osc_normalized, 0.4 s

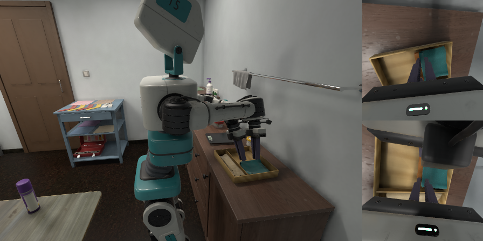R 449 44 49, 23 -32 -92, 5 -94 34, 14. L 531 44 48, -2 -34 -94, 6 -94 34, 14. Base. Camera -10 -725 588, 14 93 -35, 99 -15 -2

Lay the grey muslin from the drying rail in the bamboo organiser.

[-0.007, 0.114, 0.111, -0.013, 0.001, 0.000, 0.69, -0.005, 0.113, 0.112, -0.007, 0.009, 0.002, 0.69, 0.000, 0.000, 0.000]
